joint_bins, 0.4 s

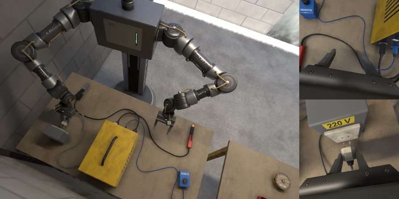R joints 85 29 -123 97 -45 -36 -21, 593 -245 65, 48 -5 -87, -11 -99 0, 38. L joints 83 65 -113 125 -42 -42 -51, 480 362 131, 53 -4 -85, -8 -100 0, 79. Torso joints 839. Base. Camera 835 289 1238, -43 -5 -90, -28 96 9

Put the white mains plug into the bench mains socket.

128 128 128 128 128 128 128 65 125 159 133 116 144 155 86 192 128 128 128 128
